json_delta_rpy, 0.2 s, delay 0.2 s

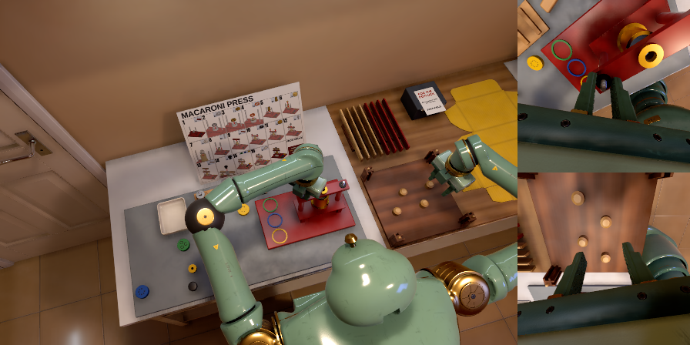R 385 -407 182, 0 0 -100, -97 -23 0, 50. L 462 9 211, 0 0 -100, -72 -69 0, 21. Base. Camera 75 193 1240, 43 -6 -90, -26 -96 -5

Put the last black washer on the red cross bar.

{"left": {"position": {"x": -0.4, "y": 0.2, "z": -0.3}, "grip": 0.14}}
